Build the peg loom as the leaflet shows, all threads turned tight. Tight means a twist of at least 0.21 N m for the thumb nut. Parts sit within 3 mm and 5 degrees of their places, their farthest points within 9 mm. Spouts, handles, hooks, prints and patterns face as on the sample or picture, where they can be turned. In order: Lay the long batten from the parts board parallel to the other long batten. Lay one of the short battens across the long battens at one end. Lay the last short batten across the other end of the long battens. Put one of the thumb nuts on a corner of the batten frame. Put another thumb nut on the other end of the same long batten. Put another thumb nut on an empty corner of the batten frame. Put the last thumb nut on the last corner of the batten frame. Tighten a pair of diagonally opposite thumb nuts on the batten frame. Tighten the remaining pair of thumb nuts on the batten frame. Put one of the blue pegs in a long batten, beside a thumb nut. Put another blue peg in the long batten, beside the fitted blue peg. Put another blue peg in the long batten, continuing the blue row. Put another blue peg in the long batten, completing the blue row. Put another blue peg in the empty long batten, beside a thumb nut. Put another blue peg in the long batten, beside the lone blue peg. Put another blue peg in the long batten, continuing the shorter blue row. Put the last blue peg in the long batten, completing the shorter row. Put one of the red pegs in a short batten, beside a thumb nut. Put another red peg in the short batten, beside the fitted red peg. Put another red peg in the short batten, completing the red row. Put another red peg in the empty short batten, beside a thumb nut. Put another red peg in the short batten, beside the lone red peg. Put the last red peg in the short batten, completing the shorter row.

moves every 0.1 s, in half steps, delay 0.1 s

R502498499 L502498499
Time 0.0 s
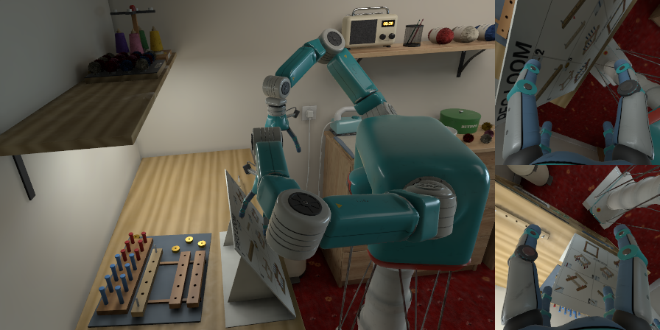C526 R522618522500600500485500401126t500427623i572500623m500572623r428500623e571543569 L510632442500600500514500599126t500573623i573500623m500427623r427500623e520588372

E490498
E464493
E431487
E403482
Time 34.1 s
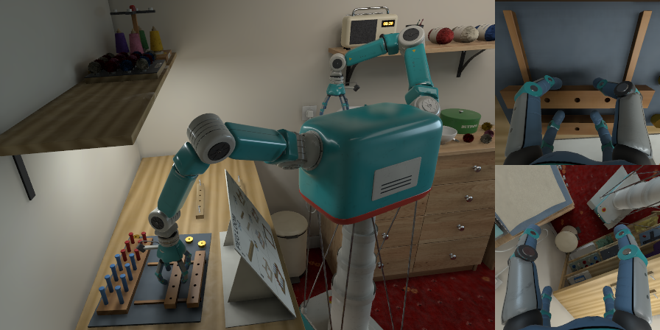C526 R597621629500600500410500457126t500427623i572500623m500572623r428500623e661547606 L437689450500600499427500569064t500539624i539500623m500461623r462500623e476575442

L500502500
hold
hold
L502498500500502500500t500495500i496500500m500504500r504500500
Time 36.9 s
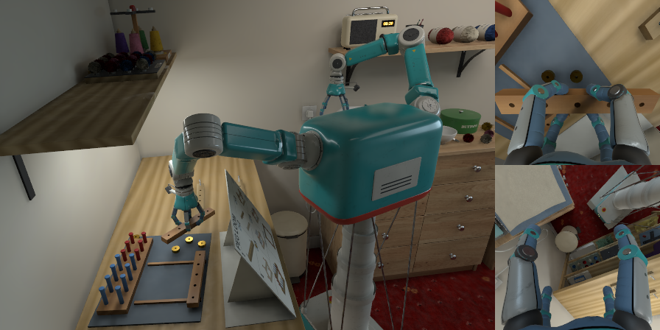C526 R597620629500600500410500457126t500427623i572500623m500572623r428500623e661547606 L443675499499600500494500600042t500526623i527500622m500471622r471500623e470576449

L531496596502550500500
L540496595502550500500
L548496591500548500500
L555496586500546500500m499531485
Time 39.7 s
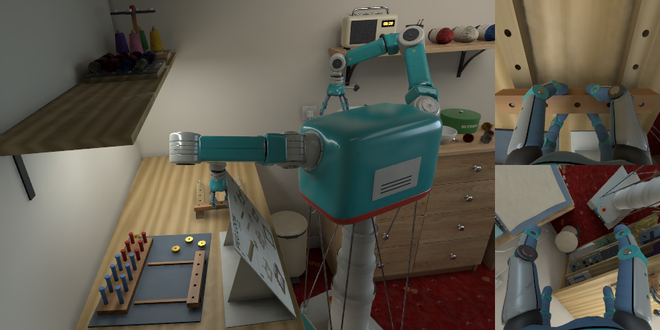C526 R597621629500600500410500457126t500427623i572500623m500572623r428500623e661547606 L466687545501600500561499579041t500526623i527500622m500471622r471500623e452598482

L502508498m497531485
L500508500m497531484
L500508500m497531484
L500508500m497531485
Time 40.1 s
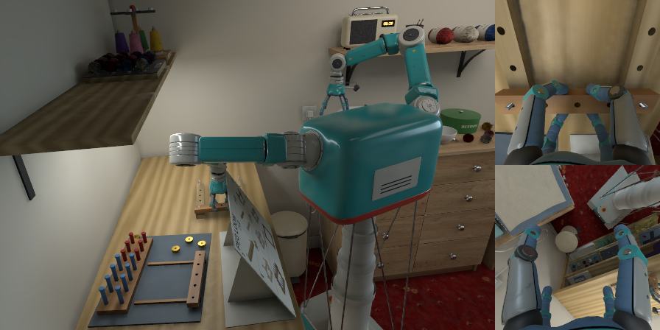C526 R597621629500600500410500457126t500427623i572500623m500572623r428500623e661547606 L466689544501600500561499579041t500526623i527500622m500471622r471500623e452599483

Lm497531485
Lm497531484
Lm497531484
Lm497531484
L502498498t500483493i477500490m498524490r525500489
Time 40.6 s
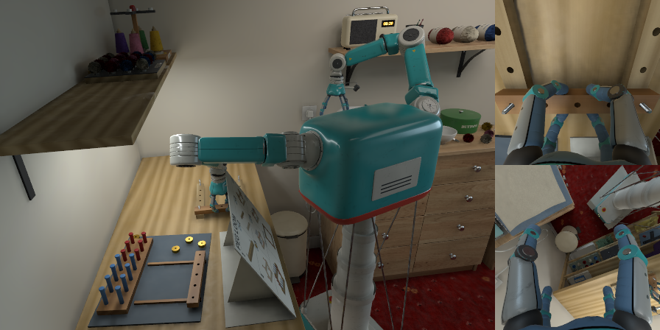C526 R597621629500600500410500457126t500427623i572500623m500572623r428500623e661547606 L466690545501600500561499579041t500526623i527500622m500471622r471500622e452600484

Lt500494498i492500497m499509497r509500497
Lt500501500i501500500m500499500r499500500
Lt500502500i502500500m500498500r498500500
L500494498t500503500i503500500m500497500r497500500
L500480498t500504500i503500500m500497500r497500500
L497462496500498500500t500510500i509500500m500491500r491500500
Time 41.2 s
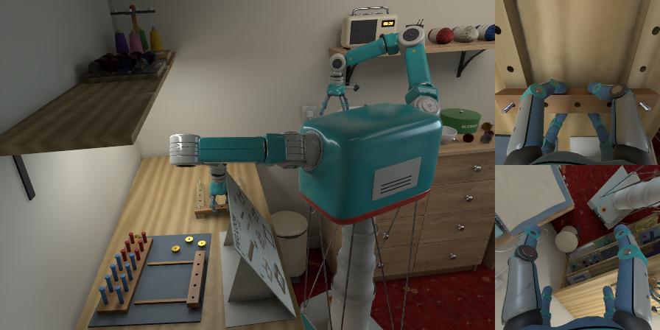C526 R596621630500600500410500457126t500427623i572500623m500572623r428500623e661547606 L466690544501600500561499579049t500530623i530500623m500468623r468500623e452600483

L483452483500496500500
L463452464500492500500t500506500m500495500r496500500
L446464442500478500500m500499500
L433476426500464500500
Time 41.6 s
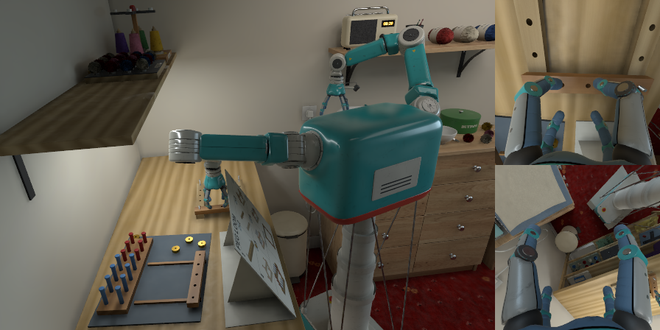C526 R597621630500600500410500457126t500427623i572500623m500572623r428500623e661547606 L461680539501600500557499582065t500539623i538500623m500461623r461500623e453594477

L429486417500454500500
L437492413500450500500
L451496405500448500500
L466498398500448500500
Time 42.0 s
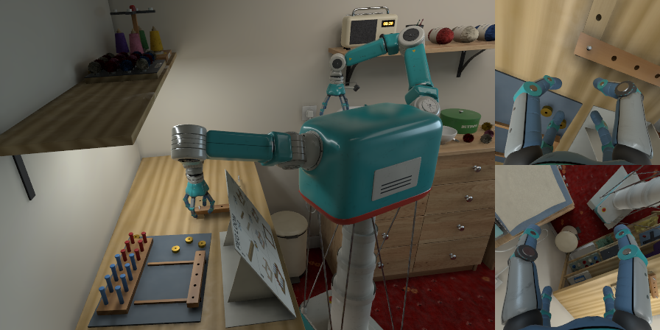C526 R596621629500600500410500457126t500427623i572500623m500572623r428500623e661547606 L447678521501600501525499597064t500539623i539500623m500461623r461500623e459586463

L486498393500448500500
L502498390500448500500e546462450
L512498390498448500500e550462449
L520498393500448500500
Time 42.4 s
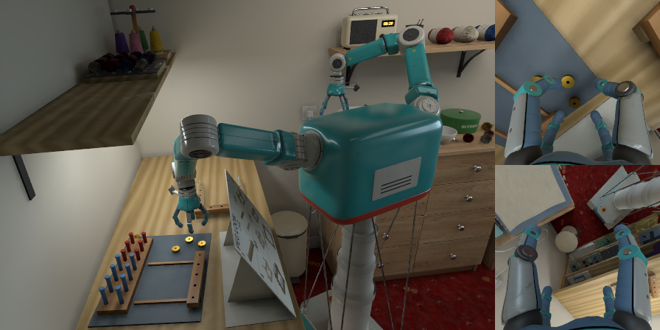C526 R597620629500600500410500457126t500427623i572500623m500572623r428500623e661547606 L444678498500600501486499599064t500539623i539500623m500461623r461500623e468577451

L527498394500450500500
L529498394500448498500
L533498395500448498500
L533498397498450500500e552472473
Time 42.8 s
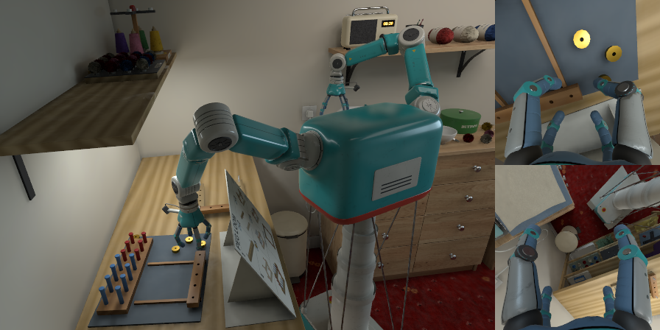C526 R597621629500600500410500457126t500427623i572500623m500572623r428500623e661547606 L450678475500600501449499586064t500539623i539500623m500461623r461500623e480569443

L534498403498460500500
L534500411500472500500
L525500431500486500500e524482498
L515498455500494500500e509484507
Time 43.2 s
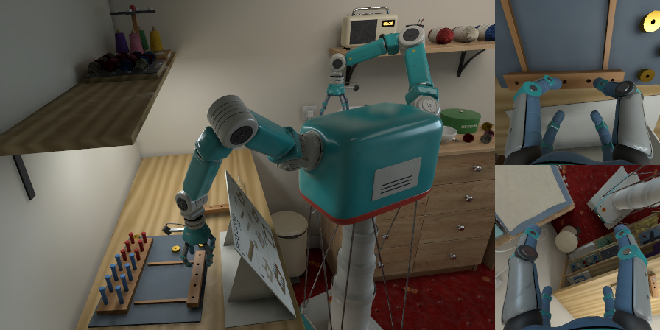C526 R597620629500600500410500457126t500427623i572500623m500572623r428500623e661547606 L457678455500600501428499570064t500539623i539500623m500461623r461500623e490564438

L508498476e501492506
hold
hold
hold
L488508502
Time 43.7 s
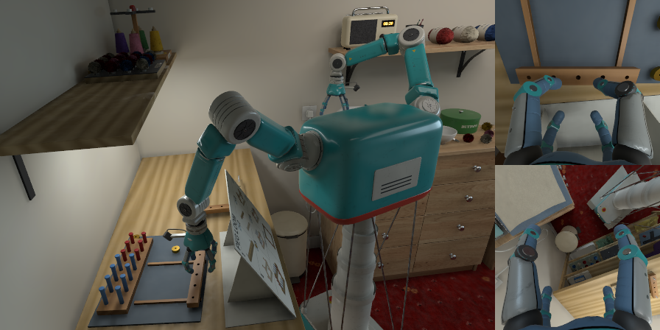C526 R597620629500600500410500457126t500427623i572500623m500572623r428500623e661547606 L459678450500600501427499569064t500539623i539500623m500461623r461500623e492561439

L476520502
L474538500498500498500
L480550499
L490544500
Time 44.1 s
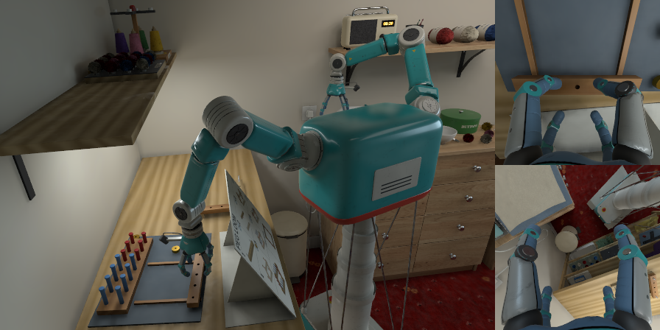C526 R597620629500600500410500457126t500427623i572500623m500572623r428500623e661547606 L455683451500600500427500569064t500539623i539500623m500461623r461500623e486565440

L498530500
hold
L502502498
hold
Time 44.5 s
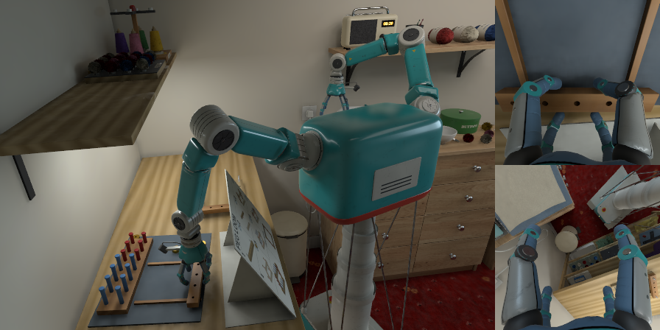C526 R597620629500600500410500457126t500427623i572500623m500572623r428500623e661547606 L453690451500600499427501569064t500539623i539500623m500461623r461500623e479570443

hold
L500498500500502500500t500496500i496500500m500504500r504500500
Lt500495500i495500500r505500500
Lt500495500m500504500
Lt500495500i495500500m500504500r505500500
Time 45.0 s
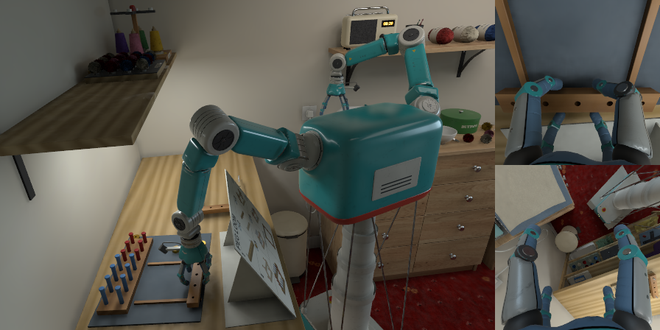C526 R597620629500600500410500457126t500427623i572500623m500572623r428500623e661547606 L453691451500600499428501569059t500536623i536500623m500463623r464500623e479570443

Lt500495500i495500500m500504500r505500500
Lt500495500m500504500r505500500
Lt500495500i495500500m500504500r505500500
Lt500499500i496500500m500504500r499500500
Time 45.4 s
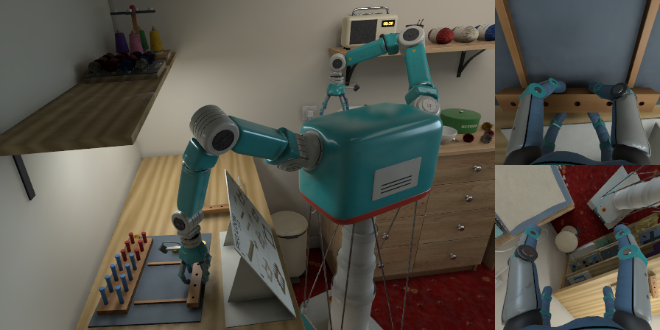C526 R597620629500600500410500457126t500427623i572500623m500572623r428500623e661547606 L453691451500600499428501569049t500530623i531500623m500468623r469500623e479570443

Lt500501500i498500500m500499500r499500500
L500496500t500491497i489500497m500512497r513500496
L500482500t500481493i477500491m500523491r526500490
L500462500t500476488i468500483m500532484r533500483
L500440510t500477489r531500484
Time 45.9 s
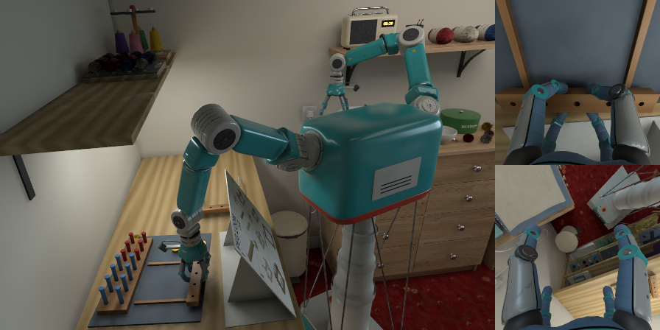C526 R596621629500600500410500457126t500427623i572500623m500572623r428500623e661547606 L453688451500600499428501569043t500528623i528500623m500471622r471500623e480569443

L498430525500502500500
L493444552500508500500t500479490i471500484e526478496
L489464577500514500500
L486482594500522500500
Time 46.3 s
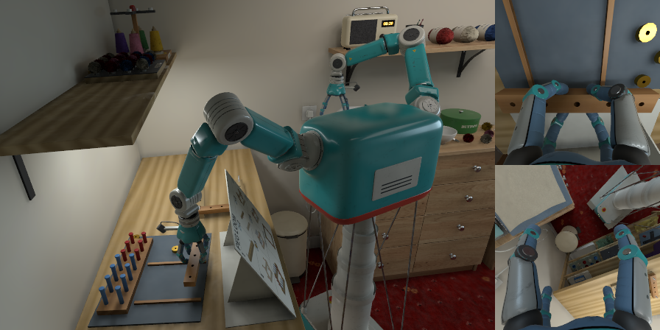C526 R597620629500600500410500457126t500427623i572500623m500572623r428500623e661547606 L452676459500600499431500572042t500527622i527500622m500471622r472500622e488563441

L487494602500528500500
L488498608502532500500
L488498606502534500500
L488498606500536502500
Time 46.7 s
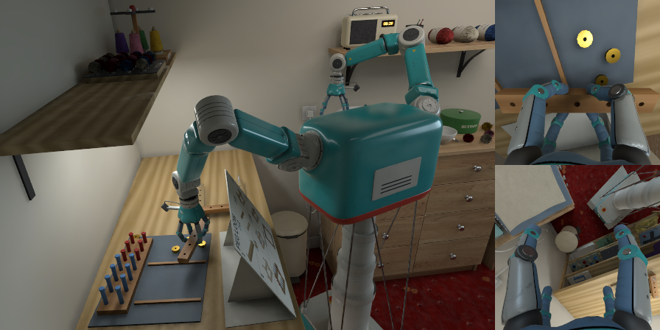C526 R597621629500600500410500457126t500427623i572500623m500572623r428500623e661547606 L449675481500600499448501585042t500527622i527500622m500471622r472500622e480565445

L490496605500536502500
L492496607502534500500
L494496607502534500500
L496498606500534500500
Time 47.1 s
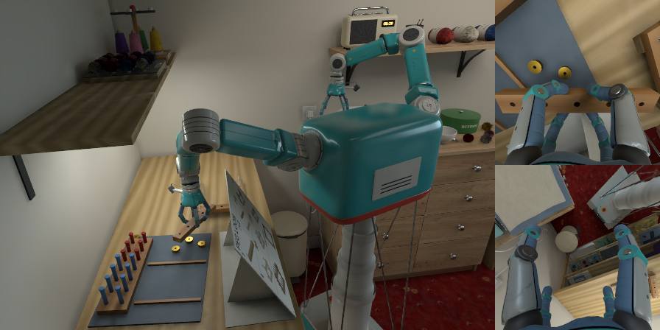C526 R597621629500600500410500457126t500427623i572500623m500572623r428500623e661547606 L447675505500600500472500596042t500527622i527500622m500471622r472500622e469574452

L500498606500534500500
L504498607502534502500
L506496607502534502500
L508496606500536500500e464552575
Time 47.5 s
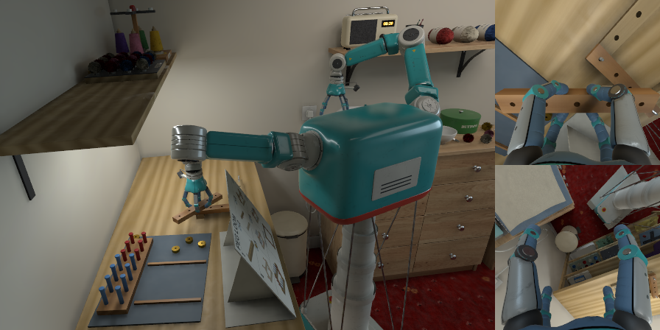C526 R597621629500600500410500457126t500427623i572500623m500572623r428500623e661547606 L447675528500600500497500600042t500527622i527500622m500471622r472500622e459586463

L512496606500536500500
L516496605500534502500
L517498603500534502500
L520496604502534500500
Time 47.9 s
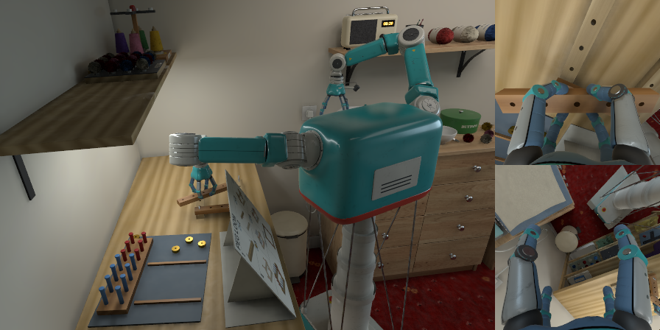C526 R597621630500600500410500457126t500427623i572500623m500572623r428500623e661547606 L449675551499600500524501597042t500527622i527500622m500471622r472500622e452597480

L520496596502532500500
L514496558500520500500
L505496519
hold
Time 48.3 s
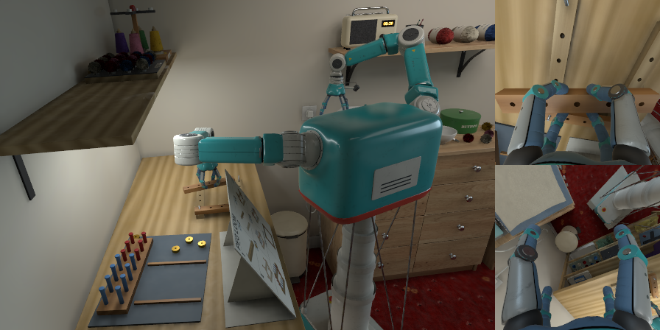C526 R597621630500600500410500457126t500427623i572500623m500572623r428500623e661547606 L453675568500600500541500591042t500527622i527500622m500471622r472500622e451605497

hold
hold
hold
Re500502500 Le500488502
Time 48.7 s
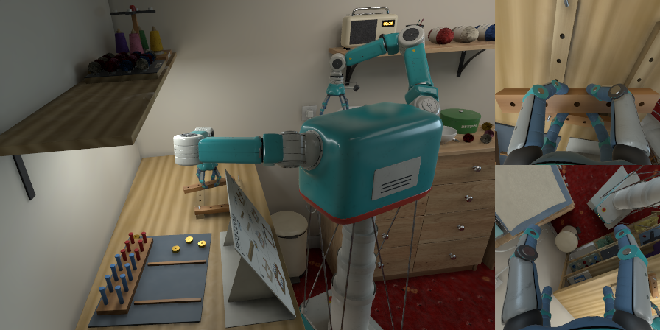C526 R597621630500600500410500457126t500427623i572500623m500572623r428500623e661547606 L453675568500600500541500591042t500527622i527500622m500471622r472500622e451605497

Re498502500 Le501476506
Re502500500 Li471499484m501529485r531499484e501472508
Li471499484m501529485r531499484e503470508
L500498498i471499484m501529485r531499484e503470508
